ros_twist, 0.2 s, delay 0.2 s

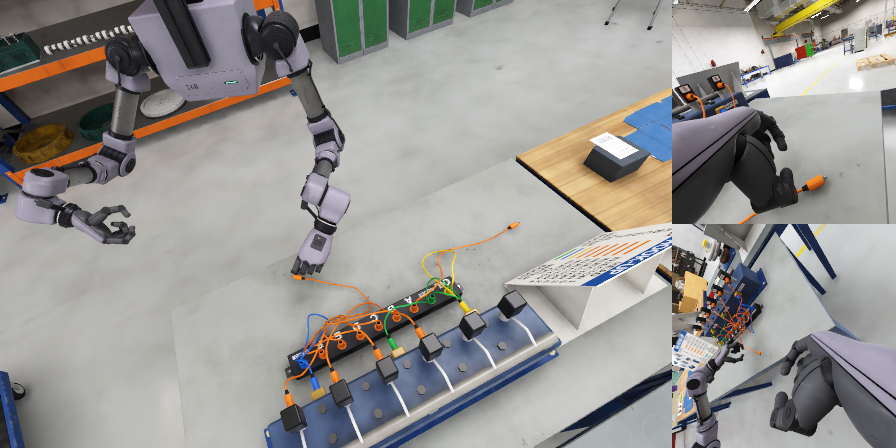R 455 -201 273, -48 86 -18, 67 23 -71, 12, tips 16 27 108, 23 65 109, 5 43 74, -11 40 66, -27 38 59. L 513 234 80, 11 -39 -92, -94 26 -22, 13, tips 16 -27 108, 23 -66 109, 5 -43 75, -11 -40 66, -27 -38 59. Base. Camera 977 458 893, -60 -13 -79, -3 99 -13

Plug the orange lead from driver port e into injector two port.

right_twist: {linear: {x: 0.000, y: 0.000, z: 0.000}, angular: {x: 0.00, y: 0.00, z: 0.00}}
right_gripper: {position: 0.012}
right_thumb: {thumb_x: 0.000, thumb_y: 0.000, thumb_z: 0.000}
right_index: {index_x: 0.000, index_y: 0.000, index_z: 0.000}
right_middle: {middle_x: 0.000, middle_y: 0.000, middle_z: 0.000}
right_ring: {ring_x: 0.000, ring_y: 0.000, ring_z: 0.000}
right_little: {little_x: 0.000, little_y: 0.000, little_z: 0.000}
left_twist: {linear: {x: -0.023, y: -0.015, z: -0.067}, angular: {x: -0.25, y: 0.52, z: 0.43}}
left_gripper: {position: 0.012}
left_thumb: {thumb_x: 0.000, thumb_y: 0.000, thumb_z: 0.000}
left_index: {index_x: 0.000, index_y: 0.000, index_z: 0.000}
left_middle: {middle_x: 0.000, middle_y: 0.000, middle_z: 0.000}
left_ring: {ring_x: 0.000, ring_y: 0.000, ring_z: 0.000}
left_little: {little_x: 0.000, little_y: 0.000, little_z: 0.000}
cmd_vel: {linear: {x: 0.000, y: 0.000}, angular: {z: 0.00}}
